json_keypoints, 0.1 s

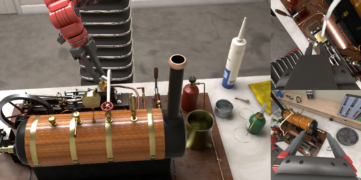R 749 -207 1315, 60 51 -62, 54 -83 -16, 80. L 617 108 1065, 15 35 -92, 92 -40 0, 23. Camera 1370 286 1782, -69 -5 -72, -5 100 -3
{"right": {"points": [677.4, -267.2, 1389.9, 722.1, -165.1, 1323.0, 775.7, -248.0, 1307.0]}, "left": {"points": [598.8, 65.3, 1176.3, 636.4, 99.0, 1065.3, 596.7, 116.1, 1065.5]}}

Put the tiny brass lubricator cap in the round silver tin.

{"right": {"points": [677.5, -267.2, 1389.9, 722.2, -165.1, 1323.0, 775.8, -248.0, 1307.0]}, "left": {"points": [598.8, 65.6, 1176.0, 638.5, 97.8, 1064.9, 595.2, 116.8, 1065.0]}}
